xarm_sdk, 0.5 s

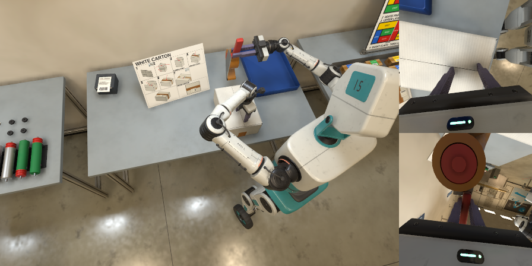R 673 -17 357, 37 93 -3, -92 36 -13, 22. L 435 61 137, 0 -8 -100, -100 3 0, 70. Base. Camera 25 613 1264, 35 -23 -91, -53 -85 1
right.set_servo_cartesian([673.3, -16.5, 357.5, -104.0, 82.1, -35.3])
right.set_gripper_position(145)
left.set_servo_cartesian([434.5, 61.3, 137.0, -179.8, -4.5, -91.8])
left.set_gripper_position(464)
base.move(0.0, 0.0, 0.0)

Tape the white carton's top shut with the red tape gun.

right.set_servo_cartesian([674.3, -12.2, 317.8, -102.0, 81.5, -32.7])
right.set_gripper_position(1)
left.set_servo_cartesian([434.6, 61.4, 130.1, -179.9, -4.7, -91.8])
left.set_gripper_position(462)
base.move(0.1, 0.1, 0.0)
